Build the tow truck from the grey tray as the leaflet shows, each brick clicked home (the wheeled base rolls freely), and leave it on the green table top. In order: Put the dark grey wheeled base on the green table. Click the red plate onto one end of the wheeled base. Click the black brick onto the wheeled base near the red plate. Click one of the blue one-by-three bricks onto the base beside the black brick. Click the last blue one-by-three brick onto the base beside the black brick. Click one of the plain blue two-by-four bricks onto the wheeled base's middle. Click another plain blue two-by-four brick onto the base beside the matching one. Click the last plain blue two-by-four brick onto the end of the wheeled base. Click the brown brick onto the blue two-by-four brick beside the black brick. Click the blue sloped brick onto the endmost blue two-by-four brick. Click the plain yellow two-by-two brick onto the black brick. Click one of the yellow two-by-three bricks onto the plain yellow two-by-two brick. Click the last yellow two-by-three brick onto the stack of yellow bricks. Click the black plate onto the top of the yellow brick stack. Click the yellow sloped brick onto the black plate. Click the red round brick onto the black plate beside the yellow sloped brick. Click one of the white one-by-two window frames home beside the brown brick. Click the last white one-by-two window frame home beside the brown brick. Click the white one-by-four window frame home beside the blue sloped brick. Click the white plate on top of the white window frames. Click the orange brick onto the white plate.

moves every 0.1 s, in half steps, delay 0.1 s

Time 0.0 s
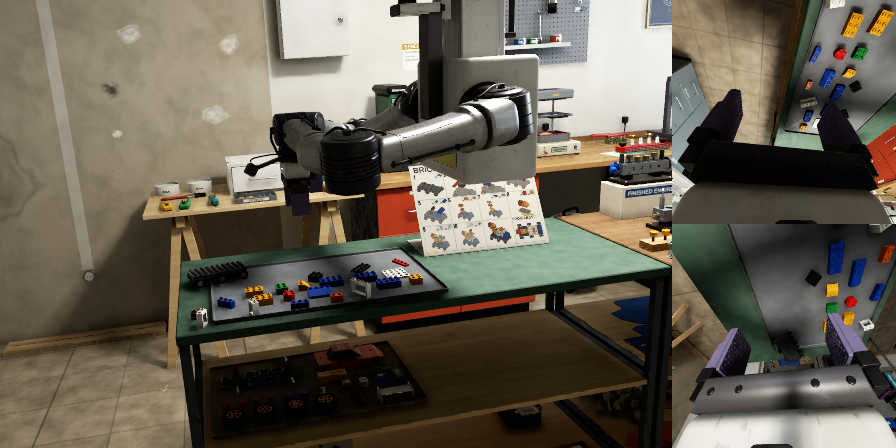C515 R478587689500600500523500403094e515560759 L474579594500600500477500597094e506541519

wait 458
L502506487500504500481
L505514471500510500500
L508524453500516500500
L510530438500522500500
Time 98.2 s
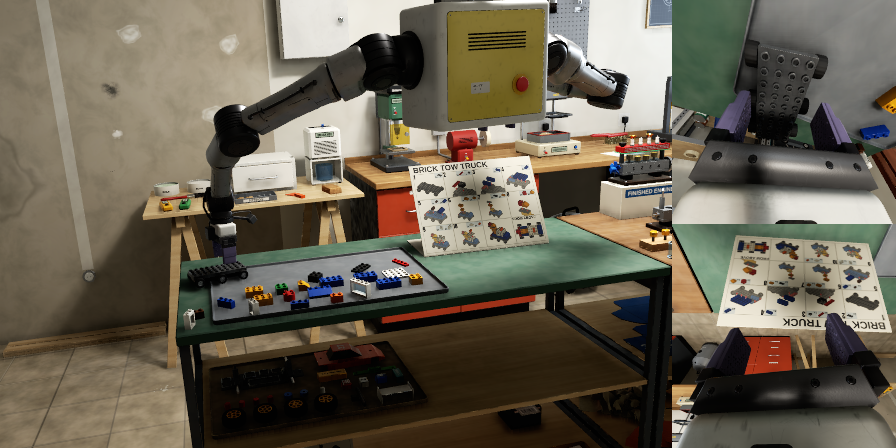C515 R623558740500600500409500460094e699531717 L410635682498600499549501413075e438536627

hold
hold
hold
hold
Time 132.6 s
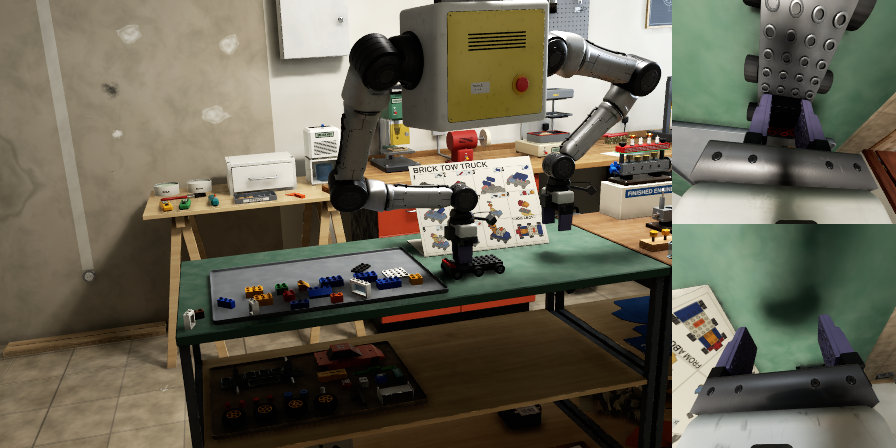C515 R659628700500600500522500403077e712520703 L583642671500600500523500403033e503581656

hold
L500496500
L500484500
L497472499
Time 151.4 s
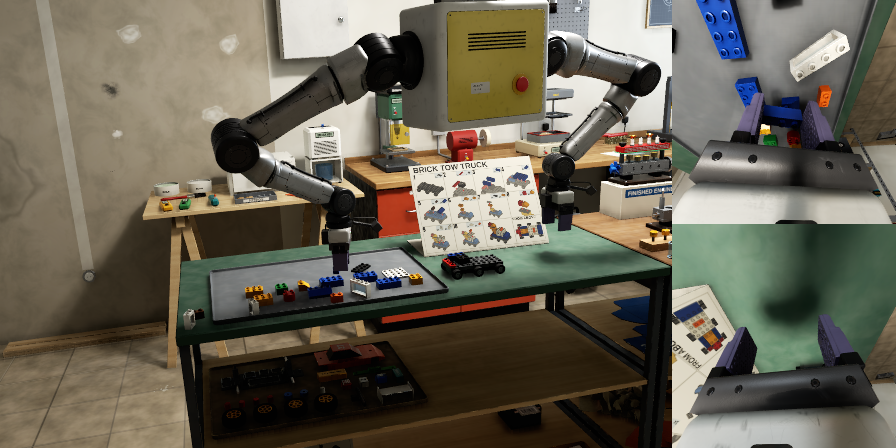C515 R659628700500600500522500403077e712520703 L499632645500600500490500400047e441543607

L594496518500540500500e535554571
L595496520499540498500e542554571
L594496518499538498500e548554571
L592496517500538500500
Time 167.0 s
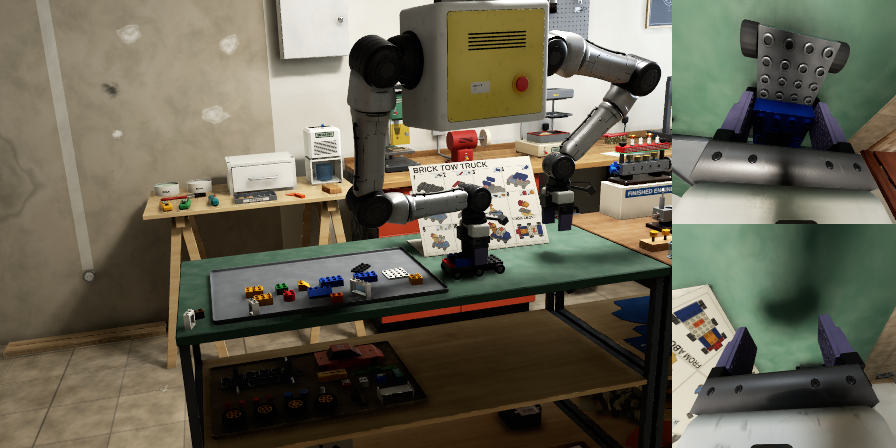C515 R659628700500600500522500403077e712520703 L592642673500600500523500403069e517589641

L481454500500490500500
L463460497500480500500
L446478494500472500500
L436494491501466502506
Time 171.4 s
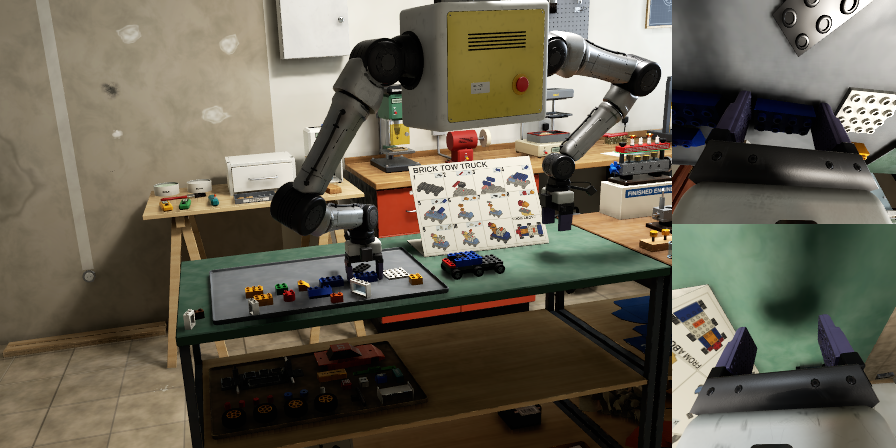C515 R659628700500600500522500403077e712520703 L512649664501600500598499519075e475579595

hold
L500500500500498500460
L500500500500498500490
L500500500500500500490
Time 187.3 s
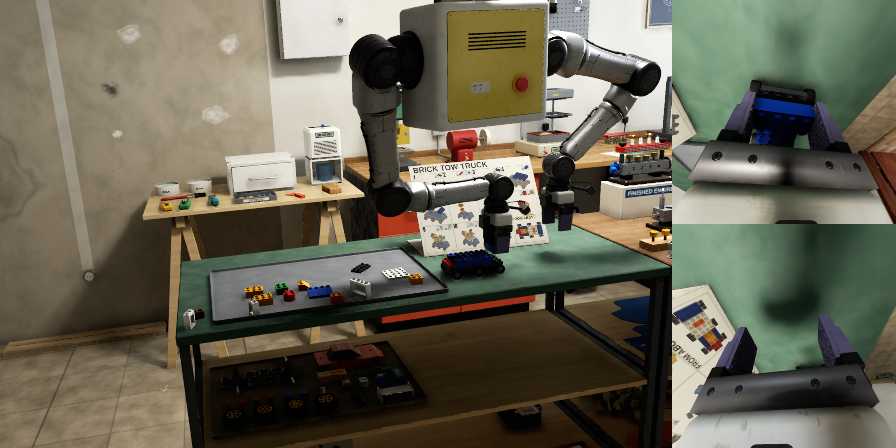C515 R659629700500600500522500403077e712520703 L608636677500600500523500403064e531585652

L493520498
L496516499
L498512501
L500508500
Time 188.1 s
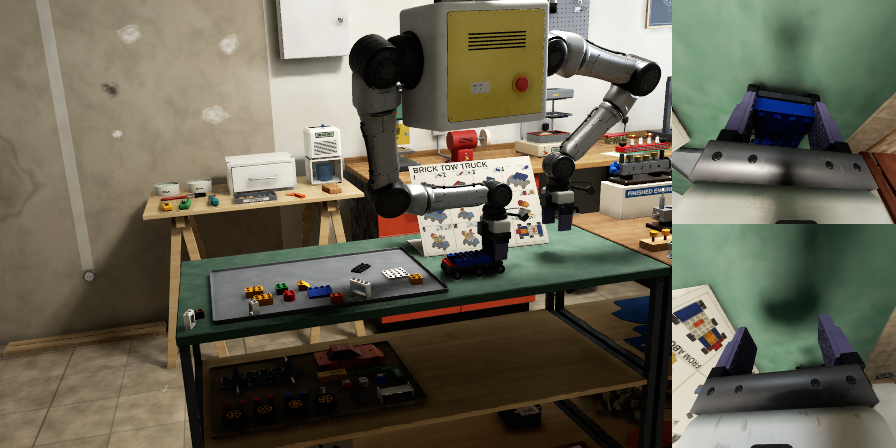C515 R659628700500600500522500403077e712520703 L607641677500600500523500403064e530586651

L493518498
L491524499
L489528497499498503500
L489528497
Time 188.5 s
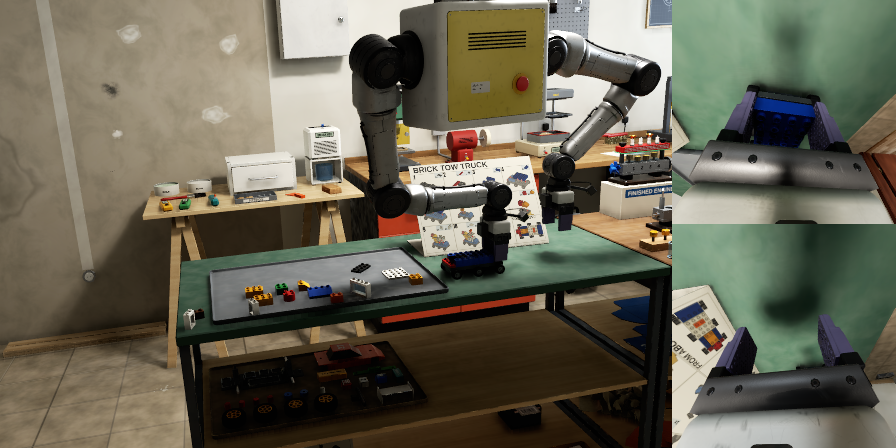C515 R659628700500600500522500403077e712520703 L607642677500600500523500403064e530586651

hold
hold
L493518498
L496510499500500500500
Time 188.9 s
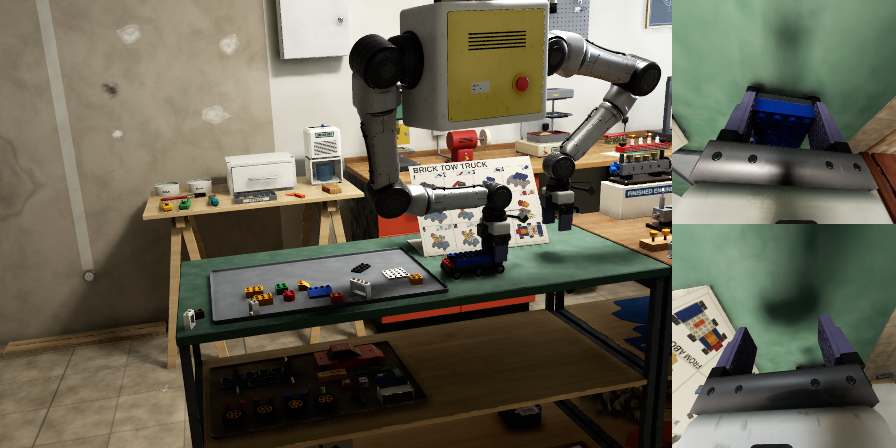C515 R659629700500600500522500403077e712520703 L607643677500600500523500403064e530586651

L498504501
L500500500
hold
hold
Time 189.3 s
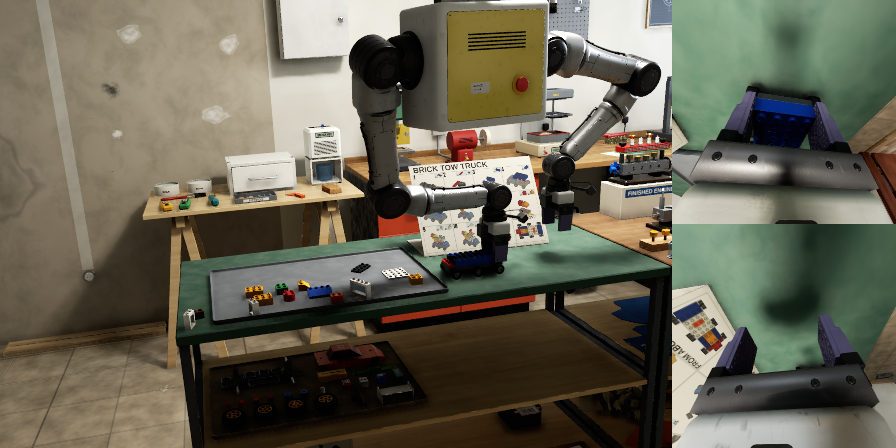C515 R659629700500600500522500403077e712520703 L607643677500600500523500403064e530586651

L501498502
L501498502500500500510
L500500500500500500505
L500500500
hold
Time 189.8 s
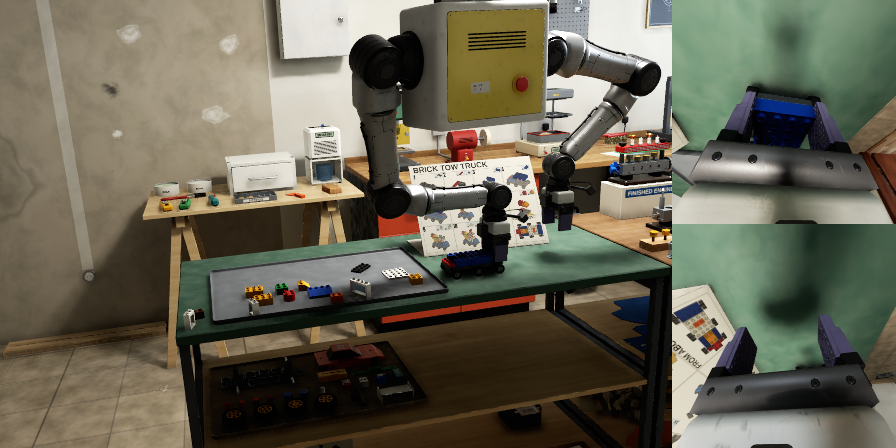C515 R659628700500600500522500403077e712520703 L607643677500600500523500403064e530586651

hold
hold
L500498500
L500484500
L497470499
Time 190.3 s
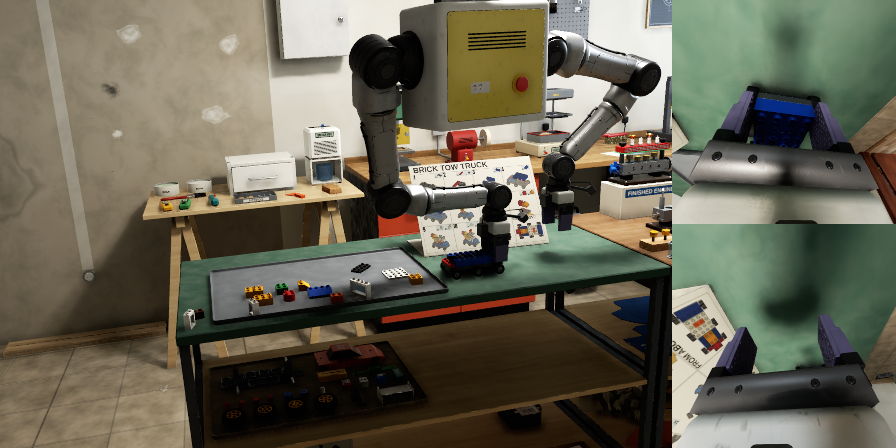C515 R659628700500600500522500403077e712520703 L607642677500600500523500403069e530586651

L484456495
L462454487500498500500
L430468478
L402488470500498500500
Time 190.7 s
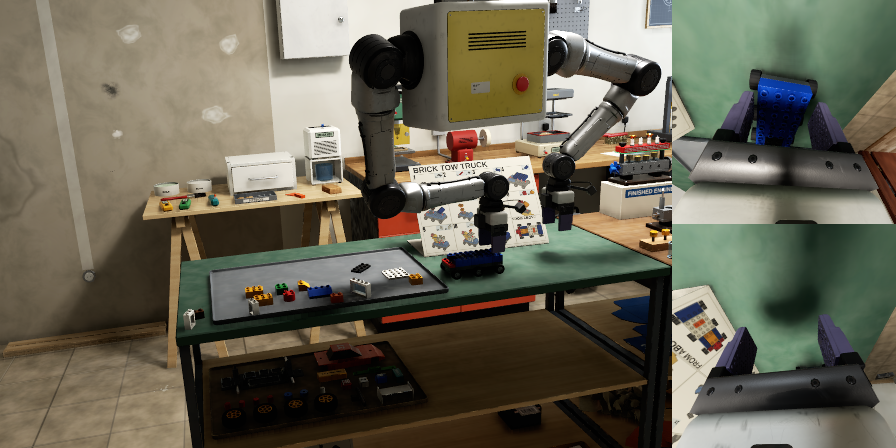C515 R659628700500600500522500403077e712520703 L603634676500600500523500403069e525586651

L391498468500498500500
L390500466500496500460e391494468
L392500465500496500460
L390500466499496503460
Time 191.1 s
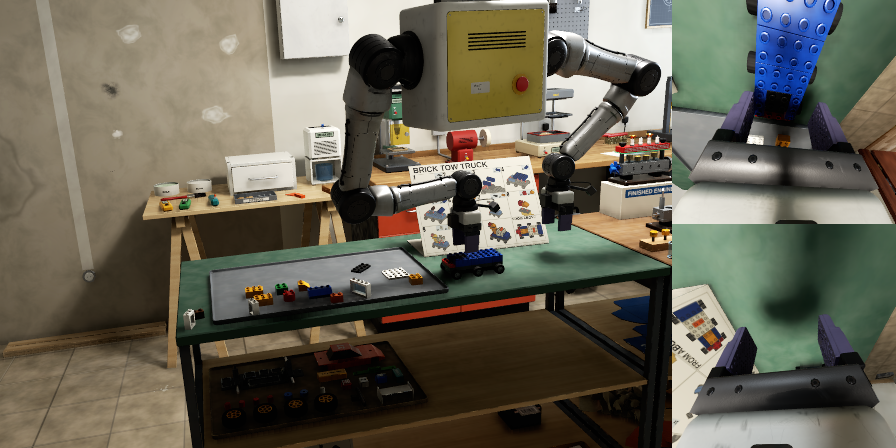C515 R659628700500600500522500403077e712520703 L582632669501600500525500403069e504586645

L391500468
L393500467500498500463
L393500467500498500500
L392500465500496500500
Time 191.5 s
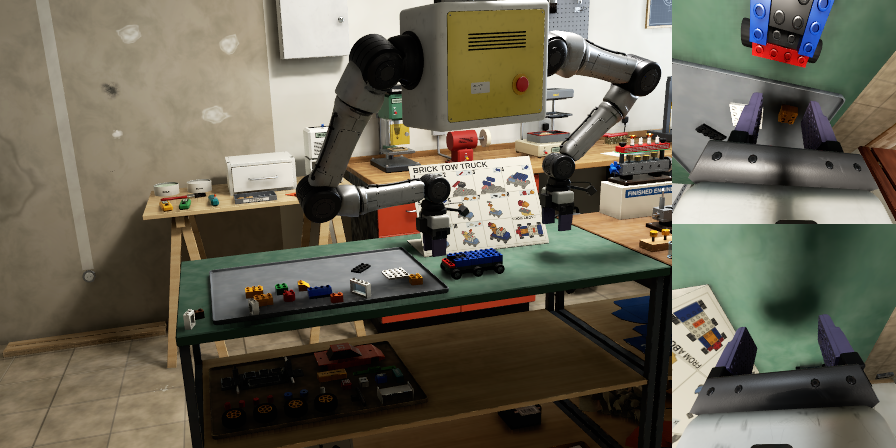C515 R659628700500600500522500403077e712520703 L559632662500600500527500404046e482581635

L393500467
L393500467500498500500e413440446
L393498467500498500500e417434445
L393498467500496500500e424430440
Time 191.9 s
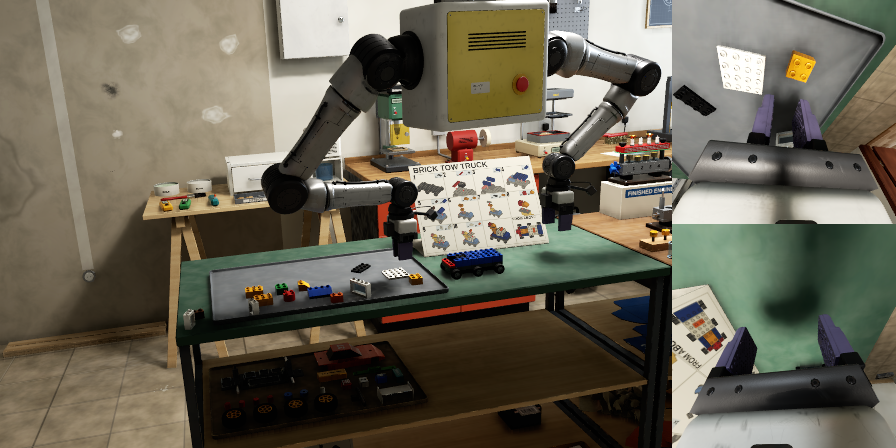C515 R659628700500600500522500403077e712520703 L536632655500600500529500404027e462570623

L392500465e432426438
L392500465498496501500
L393500467
L393502467501498502500
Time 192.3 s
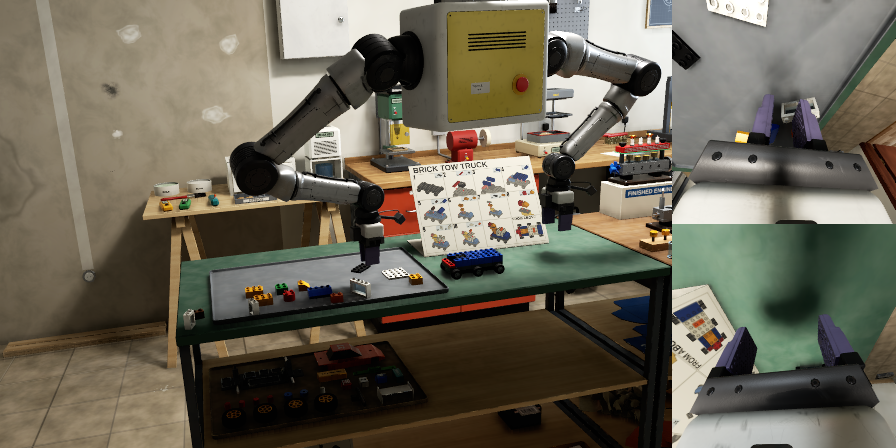C515 R659628700500600500522500403077e712520703 L513631647500600500532500405027e447555609

L393504467500498500500
L393504467500496500500
L391504468
L392506465500498500500
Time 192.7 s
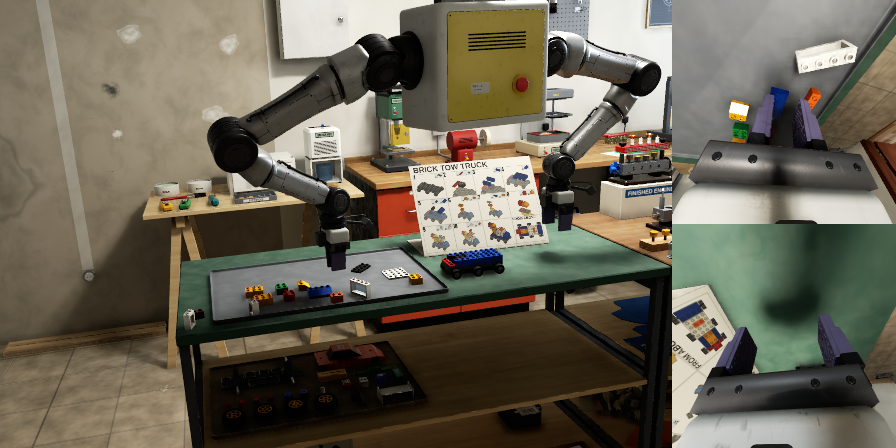C515 R659628700500600500522500403077e712520703 L490632640500600500534500406027e439538597

L392506465500496500500
L393506467
L393504467
L393504467500498500500
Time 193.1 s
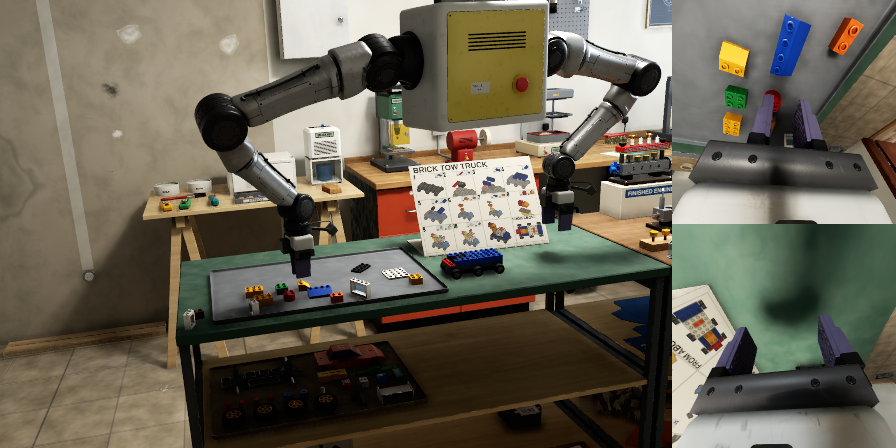C515 R659628700500600500522500403077e712520703 L467633633500600500536500407027e437525589

L393506467500496500500
L393506467500496500500
L393504467501496502500
L392504465
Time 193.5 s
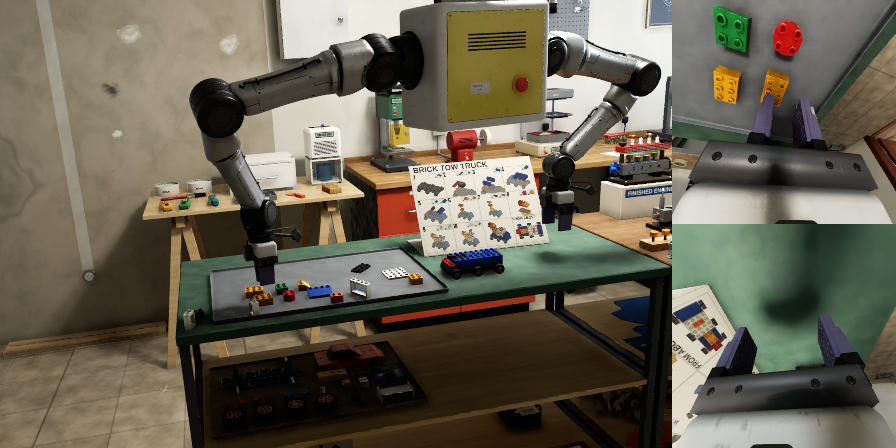C515 R659628700500600500522500403077e712520703 L444634626501600500538500407027e436518584

L393506467500498500500
L393506467500498500500
L395504468500498500500
L402508468498498501500
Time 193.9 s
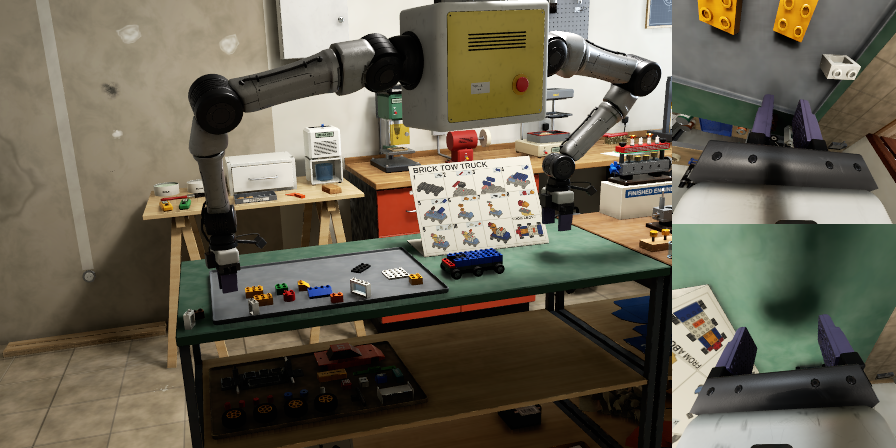C515 R659628700500600500522500403077e712520703 L421635619500600500540500408027e436517584

L423520476500498500500e499528523
L449532485500498500500
L475532493
L495526497
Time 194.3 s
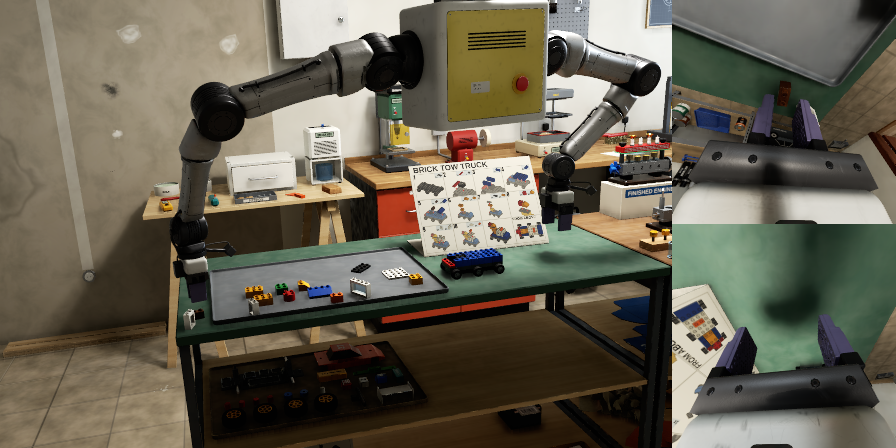C515 R659628700500600500522500403077e712520703 L404639613500600500541500409027e436522588

L500514500
hold
L499500498
hold
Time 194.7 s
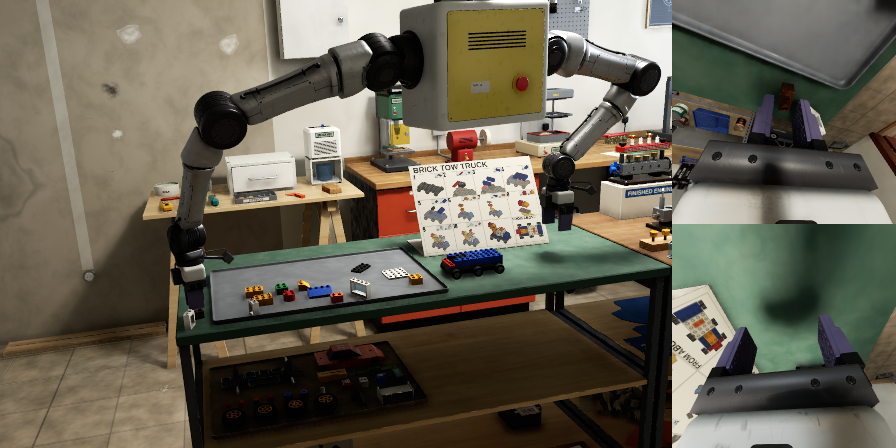C515 R659628700500600500522500403077e712520703 L404643613500600500541500409027e436525589

hold
hold
L504508499
L506518498500498500500
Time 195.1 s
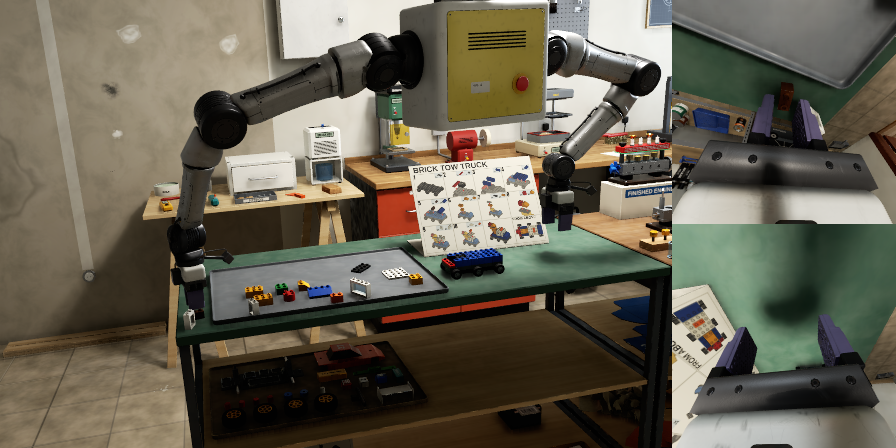C515 R659628700500600500522500403077e712520703 L404643613500600500541500409027e436525589

L504526499
L503528501
L500522500
L500516500
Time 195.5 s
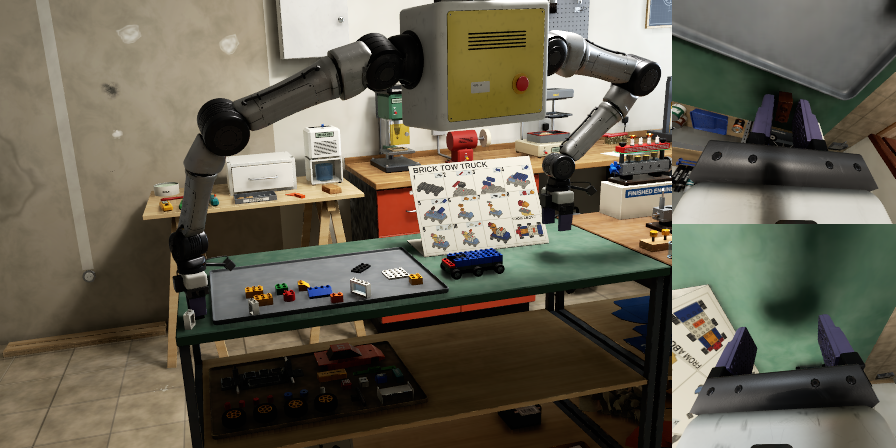C515 R659628700500600500522500403077e712520703 L404648613500600500542500409027e437529591

L500508500
hold
hold
L500500500500500500474
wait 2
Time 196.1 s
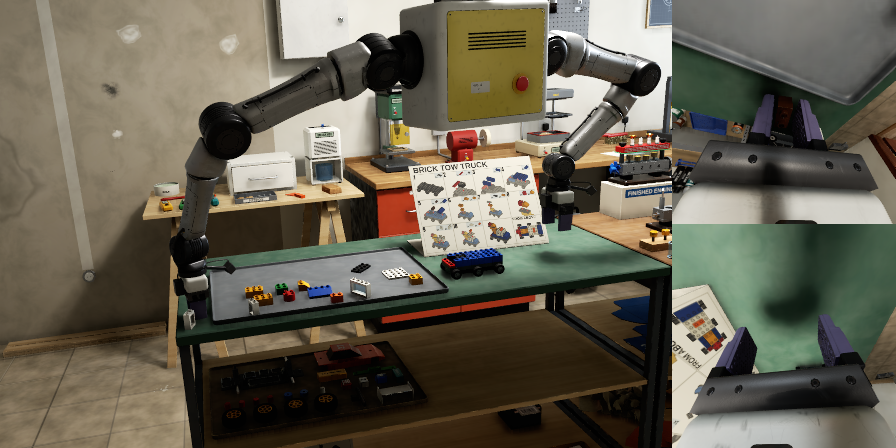C515 R659628700500600500522500403077e712520703 L404649612500600500542500409027e438532592

hold
hold
hold
L500492500
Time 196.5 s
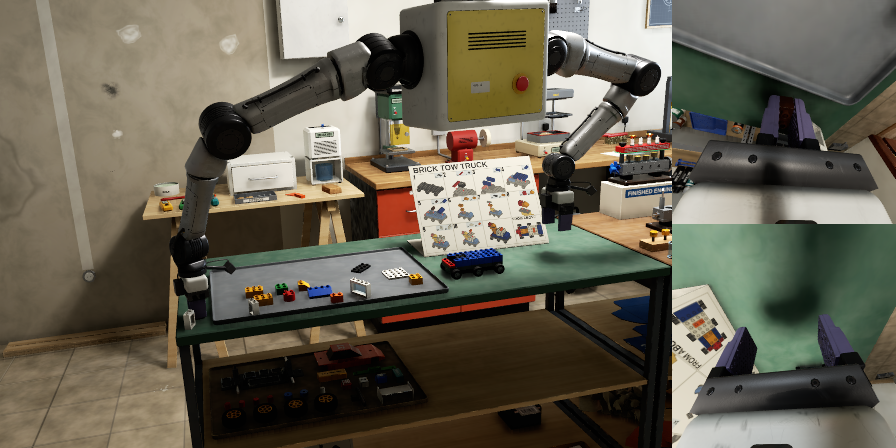C515 R659628700500600500522500403077e712520703 L404649613500600500542500409015e438532592

L500478500
L502458499
L509442503500498500500
L533444511500492500500
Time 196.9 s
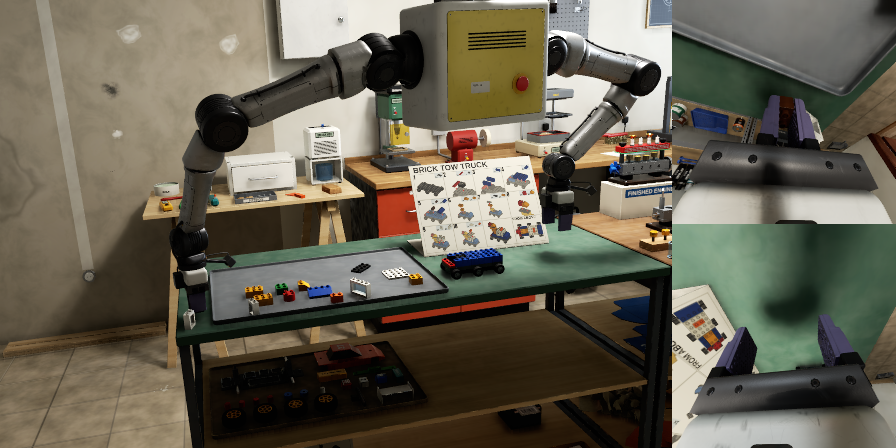C515 R659628700500600500522500403077e712520703 L405643613500600500542500409015e437527590

L568462522500486500500
L596482530500480500500
L606490535500478500500
L603492534499478498500
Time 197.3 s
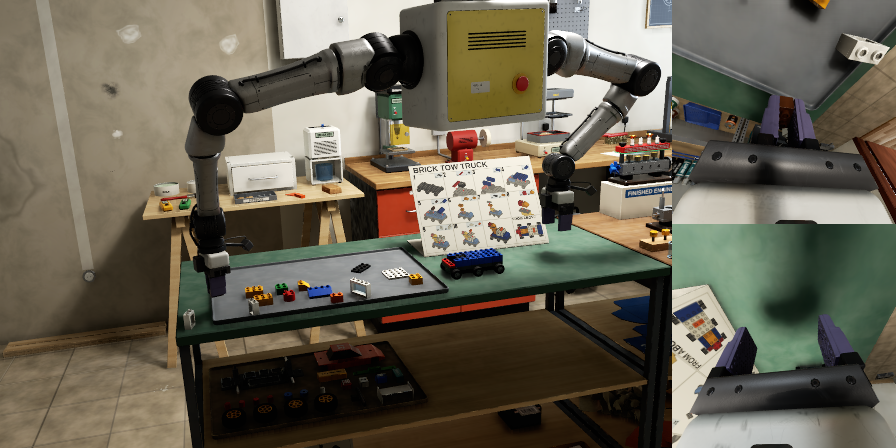C515 R659629700500600500522500403077e712520703 L420636618499600500552500415015e436517585

L601494533501478497500
L603494532502476499500
L603494532500476500500
L603494534500478500500
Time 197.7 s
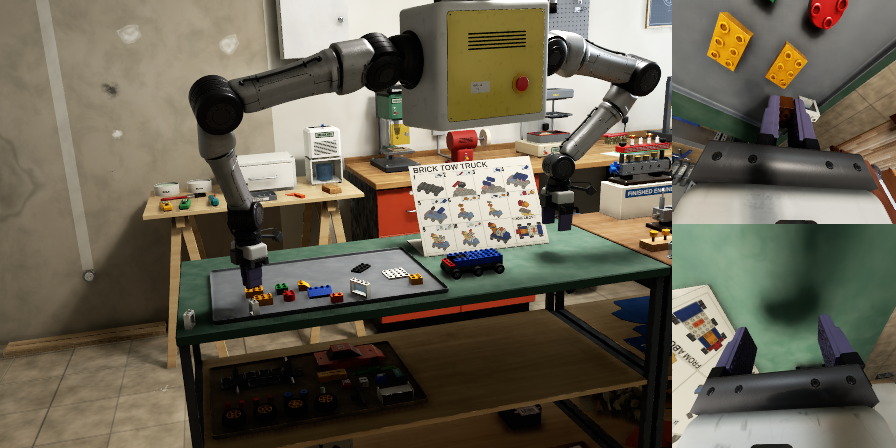C515 R659629700500600500522500403077e712520703 L442634625500600500565500424015e436517584

L603494534500478500500e498524521
L603494532500476500500
L601494535500476500500
L603494532499478498500
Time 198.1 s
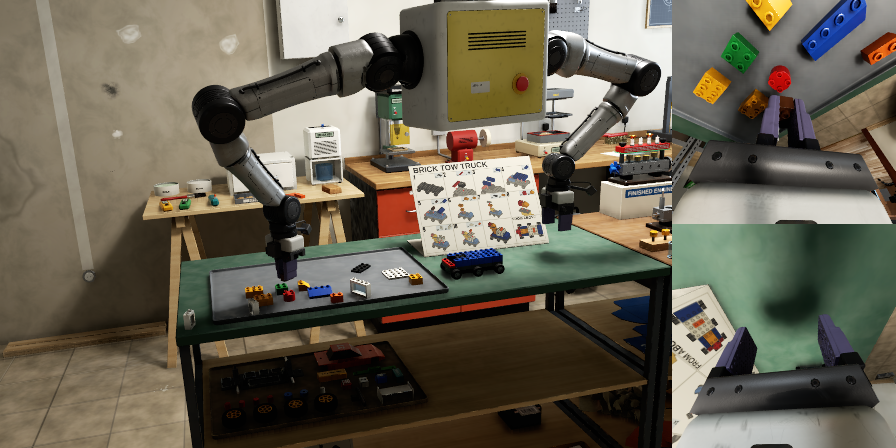C515 R659629700500600500522500403077e712520703 L464633632499600500577501436015e436522588

L603494532499478498500
L603494532500478500500
L603494532500478500500
L603494532500478500500
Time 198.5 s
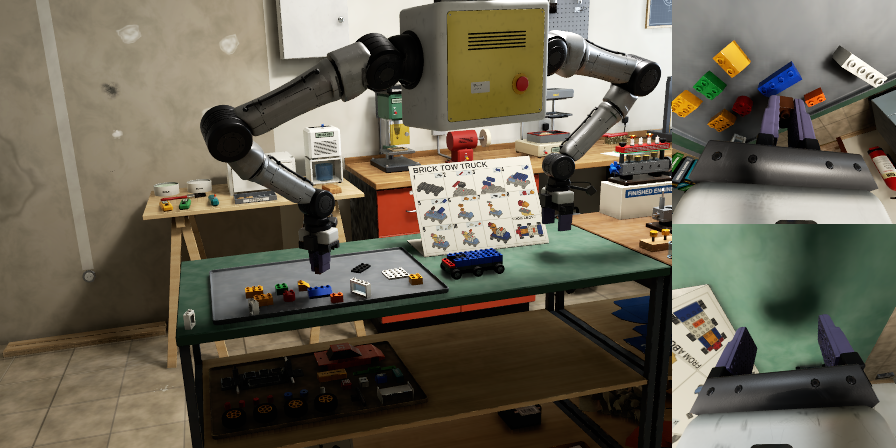C515 R659629700500600500522500403077e712520703 L486632639500600500586500449015e438533594

L603496534500478500500e529574550
L603498534500478500500e536578554
L603500534499478498500e544578551
L603500532499478498500e553580548
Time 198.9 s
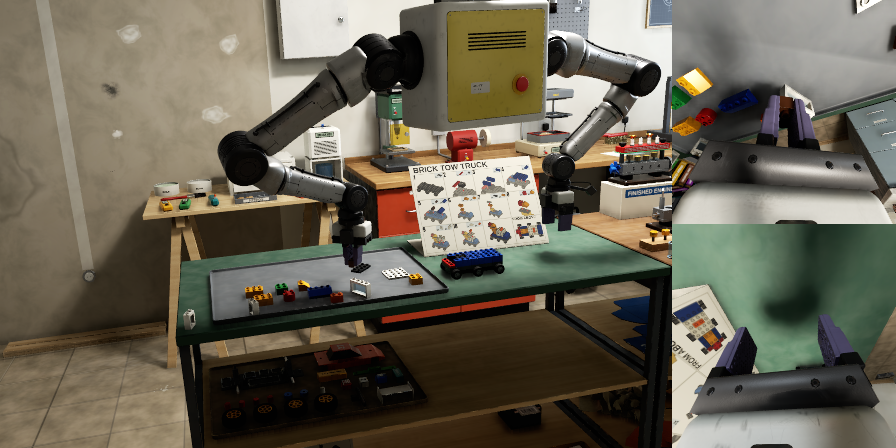C515 R659629700500600500522500403077e712520703 L507631646500600500593500464015e444549604

L603500532500478500500e560580550
L603500532500478500500e568578550
L603500532500478500500e576574547
L603500532500478500500e582568545
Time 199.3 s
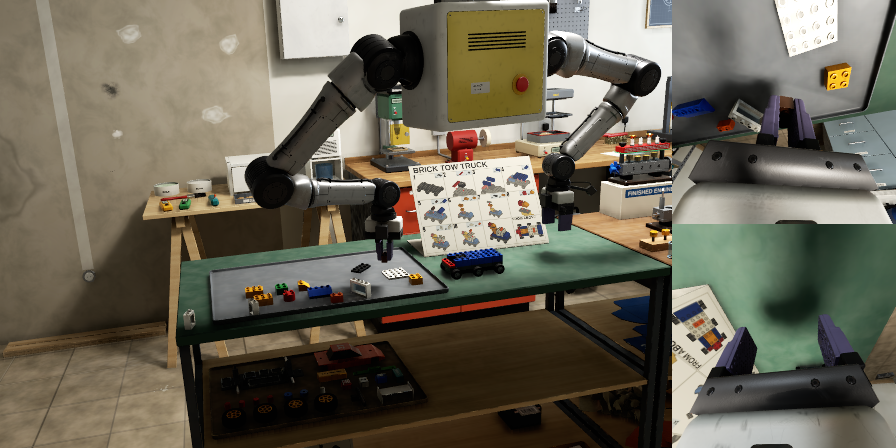C515 R659628700500600500522500403077e712520703 L529631653500600500598500480015e457566614

L603500534500478500500e587564543
L603500534500478500500e593558542
L603500532500478500500e596552538
L603498532502478499500e598544536
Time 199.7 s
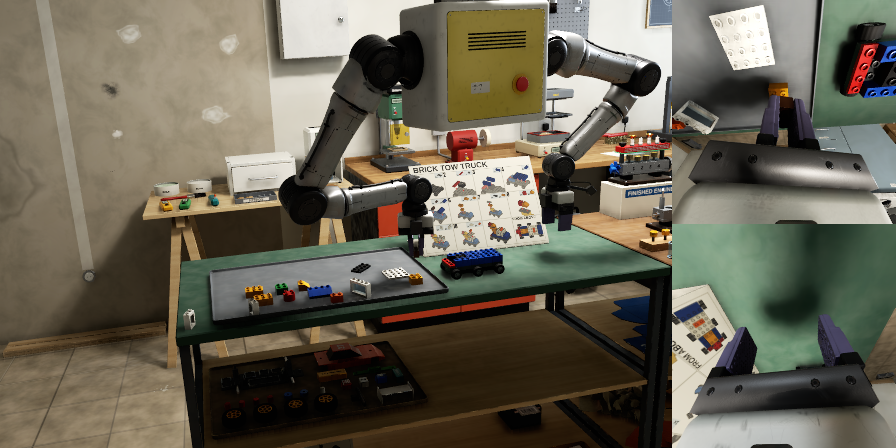C515 R659628700500600500522500403077e712520703 L551631660500600500600500496015e475580624

L603498532502478499500
L601500533500480500500
L601500533500480500500
L591500530500480500500
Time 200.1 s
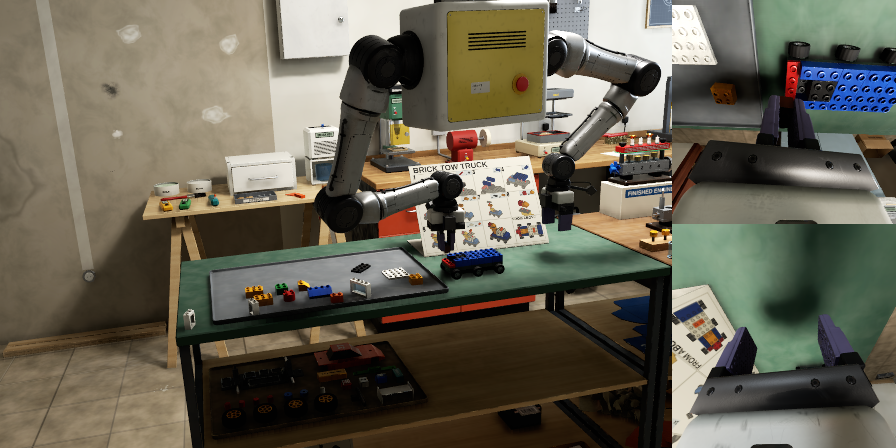C515 R659628700500600500522500403077e712520703 L573631667500600500599500512015e497588631

L574504522500484500500e574508522
L549510516500490500500
L526512510500494500500
L512510505
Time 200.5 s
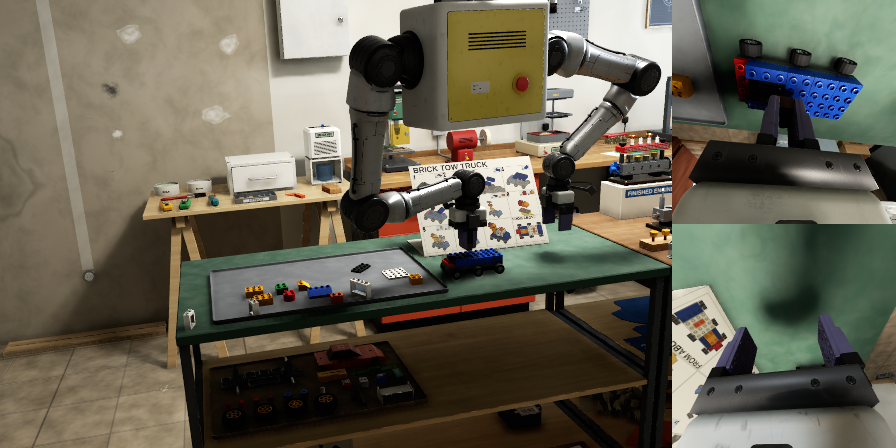C515 R659628700500600500522500403077e712520703 L587632672499600500598501522015e514591636

L504506501
hold
hold
hold
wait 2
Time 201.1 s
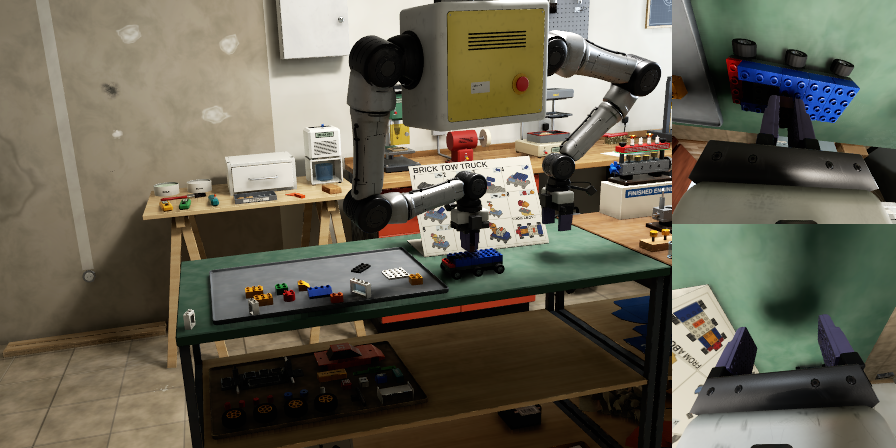C515 R659628700500600500522500403077e712520703 L588633672500600500597501523015e515591636

hold
L500506500
L499512503
L499512503
L501508502502500499500
L500506500
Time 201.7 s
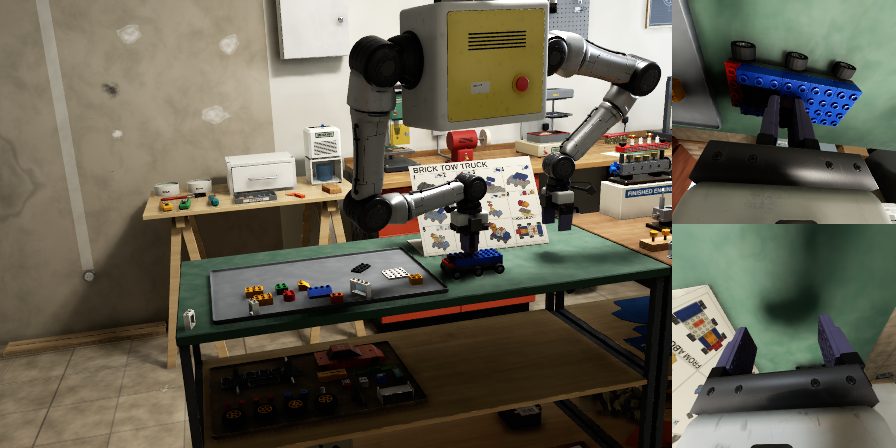C515 R659628700500600500522500403077e712520703 L588635673499600499597501523015e515591636

L499504498
L499504498
L500506500
L499508498
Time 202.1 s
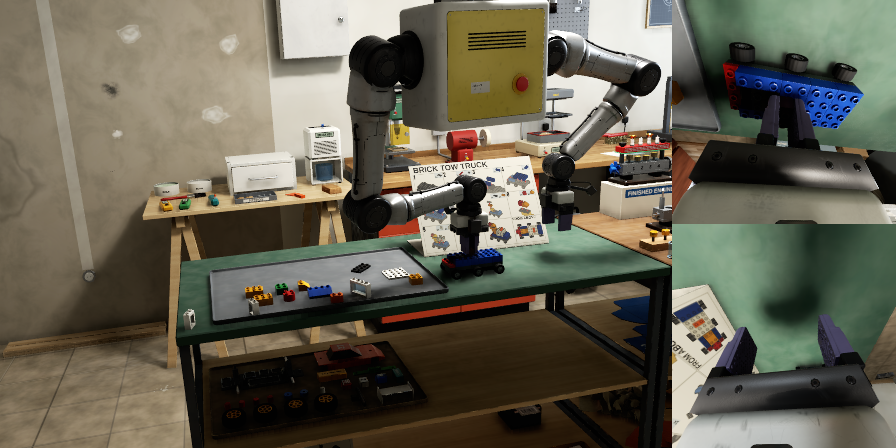C515 R659628700500600500522500403077e712520703 L588636673500600501597500523015e515591635

L497510499498500501500
L497512497
L497510499
hold
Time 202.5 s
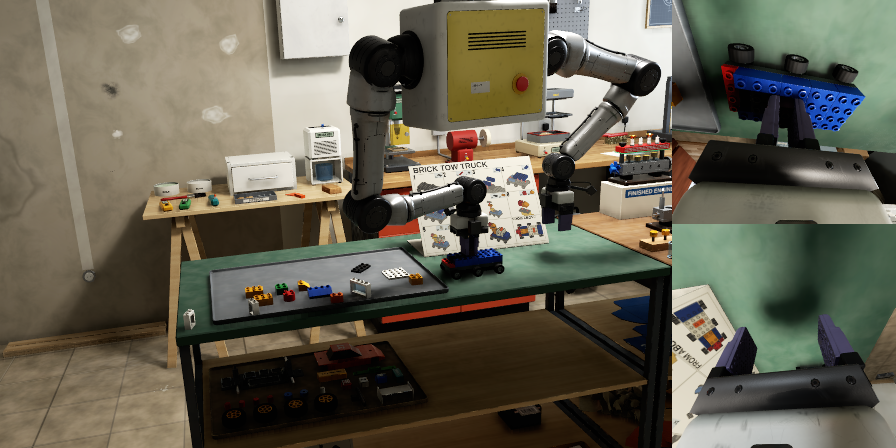C515 R659628700500600500522500403077e712520703 L588637673500600500597500523015e515591635

hold
L499506498
L499504498
L500502500500500500500
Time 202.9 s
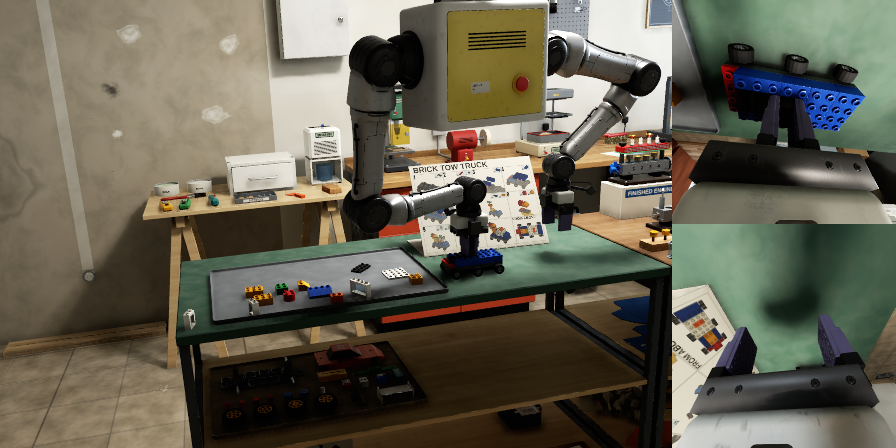C515 R659629700500600500522500403077e712520703 L588637673500600500597500523015e515591635

L502500499
hold
hold
hold
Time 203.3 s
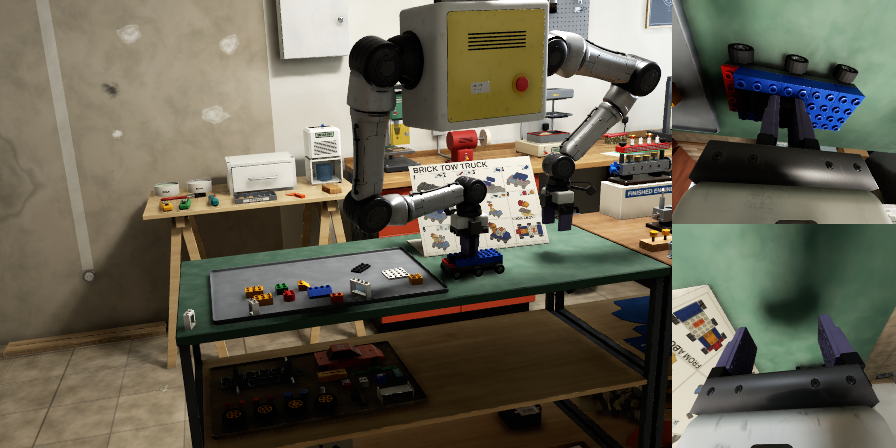C515 R659628700500600500522500403077e712520703 L588637673500600500597500523015e516591635

hold
L500500500500500500510
L500500500500500500506
hold
hold
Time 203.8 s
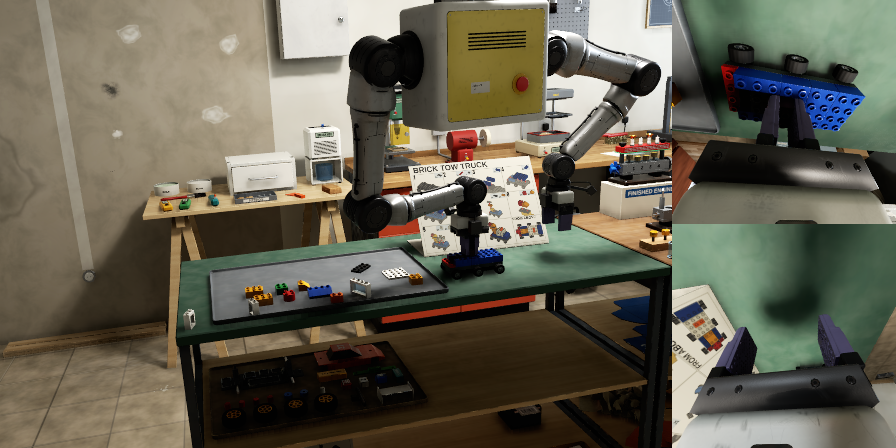C515 R659628700500600500522500403077e712520703 L588637673500600500597500523015e516591635

hold
hold
L500498500
L500486500
L497472499
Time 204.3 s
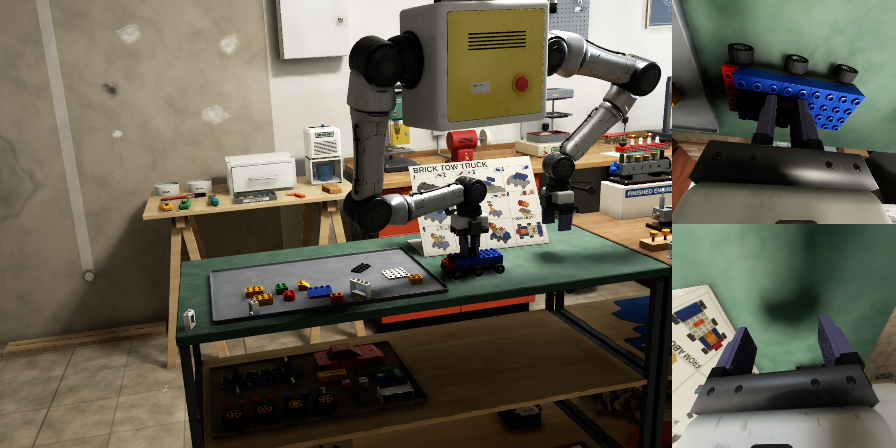C515 R659628700500600500522500403077e712520703 L588637673500600500597500523021e516591635

L481462493
L460460488
L430476478e433494482
L409494472500500500540e411490470
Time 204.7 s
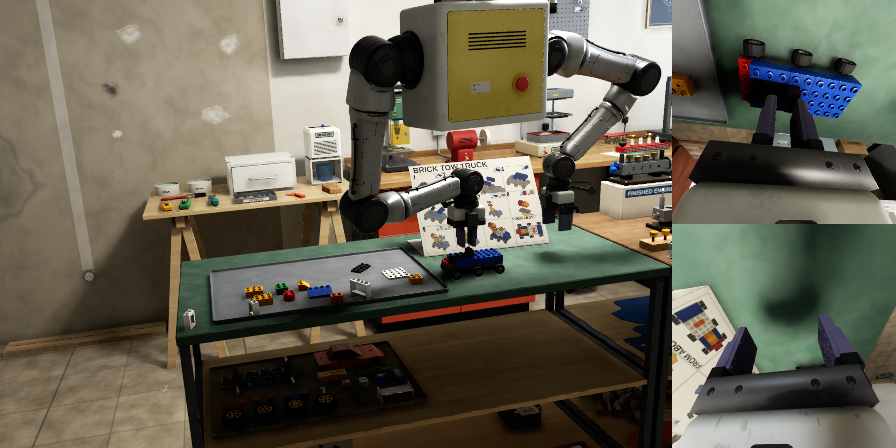C515 R659628700500600500522500403077e712520703 L584629671500600500597500523021e512591634

L398504470500500500540e403484460
L397506468500500500540e406478455
L400506469500500500540e407472452
L400506469498500501540e409466451
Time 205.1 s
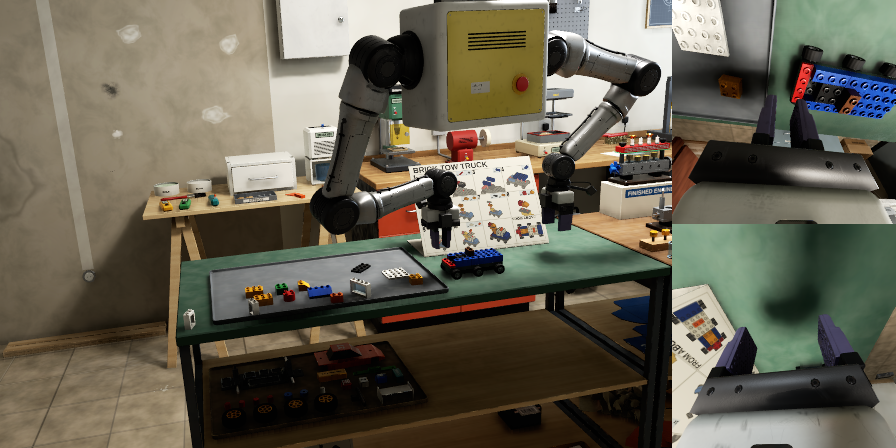C515 R659628700500600500522500403077e712520703 L564629665500600500597500523021e492588626

L399506467498500501540e411460451
L400506469500500500537e413454450
L400508469
L400510469
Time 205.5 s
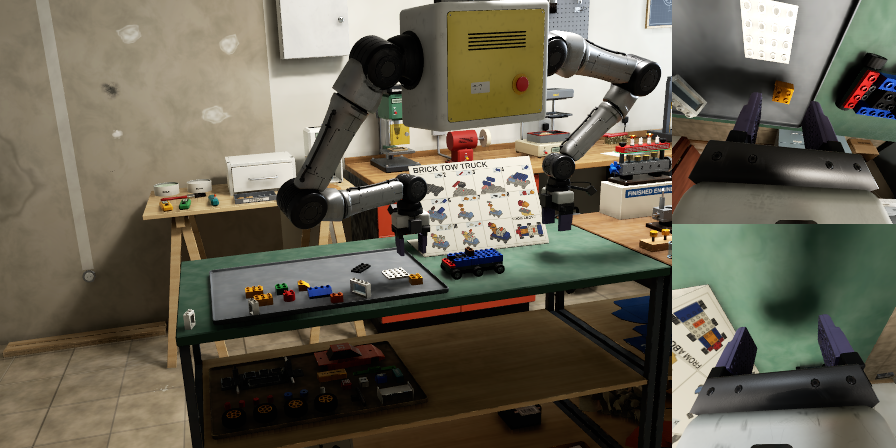C515 R659629700500600500522500403077e712520703 L543630658500600500597500523057e473579615

L399510467
L399512467
L400512469
L400512469e443428459
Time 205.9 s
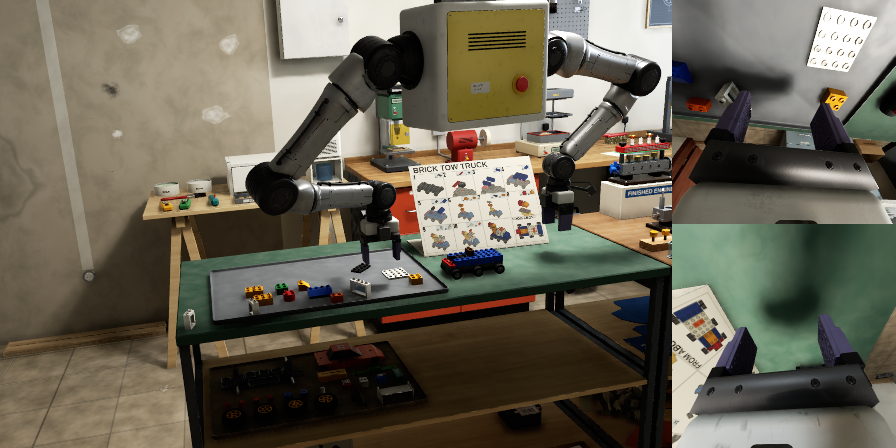C515 R659628700500600500522500403077e712520703 L521632651501600500597500522076e458566604

L402512468e449426464
L399514467
L402514468500502500500
L407516471
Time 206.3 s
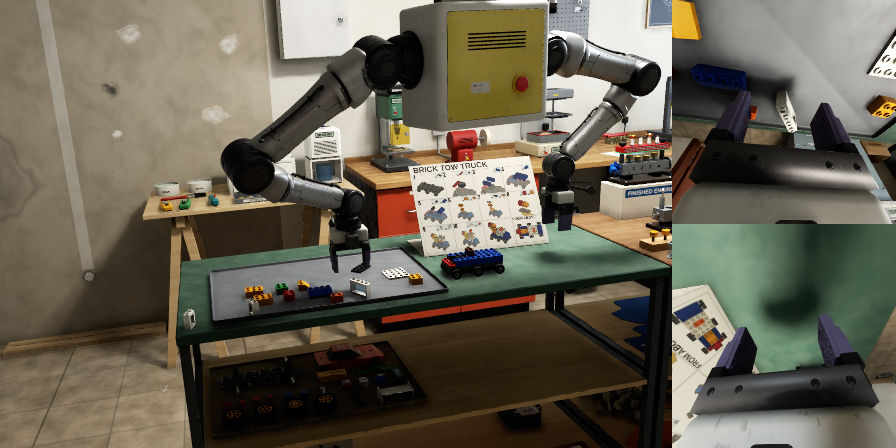C515 R659628700500600500522500403077e712520703 L500635645500600500597500522076e447551595

L423520476
L442524483
L467522489
L486518494
